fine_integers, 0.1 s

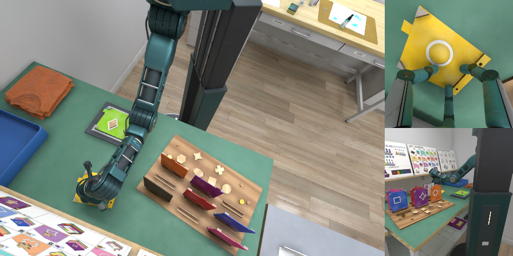R 405 401 18, 0 1 -100, -93 36 0, 50, tips 0 -33 152, 29 17 153, -29 17 153. Base. Camera 215 558 863, -25 -39 -89, -95 26 15
40510,40146,1764,-17758,25875,76,4995,0,-3301,15243,2915,1683,15264,-2872,1658,15265,0,0,0

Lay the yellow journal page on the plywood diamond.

42785,37685,1354,-15386,27403,-48,5160,0,-3369,15258,3089,1768,15405,-2893,1612,15277,26,-1,1
